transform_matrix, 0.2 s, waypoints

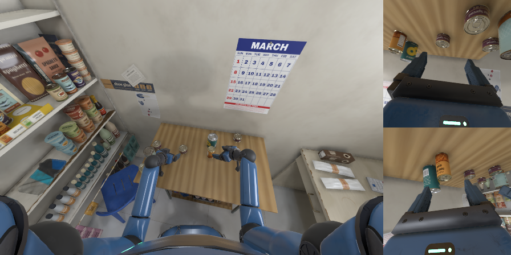R 558 -180 152, 54 44 -72, -63 78 0, 81. L 550 126 151, 65 -25 -72, 36 93 0, 93. Base. Head 0 49. Camera 109 -6 903, 66 0 -75, 0 -100 0
right matrix: -0.558 -0.630 0.540 0.558 -0.448 0.776 0.443 -0.180 -0.698 0.005 -0.716 0.152; gripper: 0.081
left matrix: -0.668 0.363 0.650 0.550 0.264 0.932 -0.250 0.126 -0.696 0.005 -0.718 0.151; gripper: 0.093
base: 0.000 0.000 0.000
head: 0.001 0.851

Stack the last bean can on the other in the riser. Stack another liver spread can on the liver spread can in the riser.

right matrix: -0.558 -0.629 0.541 0.558 -0.451 0.777 0.439 -0.177 -0.696 0.001 -0.718 0.153
left matrix: -0.667 0.364 0.650 0.549 0.261 0.931 -0.254 0.129 -0.698 0.000 -0.716 0.150
base: 0.001 -0.008 -0.019
